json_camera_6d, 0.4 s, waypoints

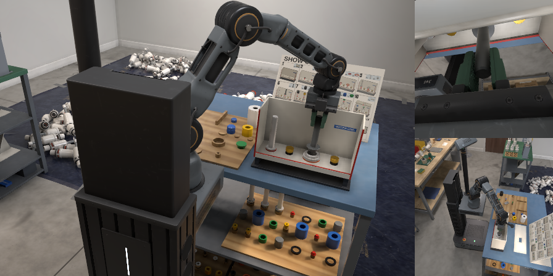R 356 -52 1162, -3 88 48, 92 21 -32, 20. Base. Camera 701, 3 -87 -48
{"arm": {"position": [0.356, -0.052, 1.162], "rotation": [0.384, -0.434, 0.815, 0.923, 0.213, -0.321], "gripper": 0.020}, "base": [0.000, 0.000, 0.000]}

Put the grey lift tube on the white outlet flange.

{"arm": {"position": [0.357, -0.043, 1.167], "rotation": [0.384, -0.439, 0.813, 0.923, 0.208, -0.324], "gripper": 0.010}, "base": [0.000, 0.000, 0.000]}
